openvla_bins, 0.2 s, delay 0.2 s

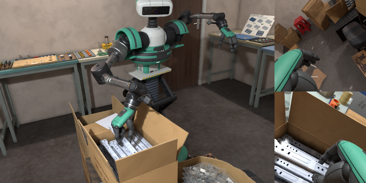R -47 205 919, 16 96 23, -86 25 -44, 8, tips 15 32 124, 15 65 125, 7 45 63, -11 43 56, -22 42 51. L 599 -292 1526, 5 91 41, -44 -34 83, 96, tips 15 12 123, 21 -106 124, 4 -106 125, -13 -107 122, -28 -104 102. Base. Camera 1483, -5 -92 -40

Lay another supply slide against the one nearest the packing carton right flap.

130 147 135 126 128 127 0 128 128 128 128 128 128 128 128 128 128 128 128 128 128 128 128 128 128 128 128 128 255 128 128 128 128 128 128 128 128 128 128 128 128 128 128 128 128 128 128
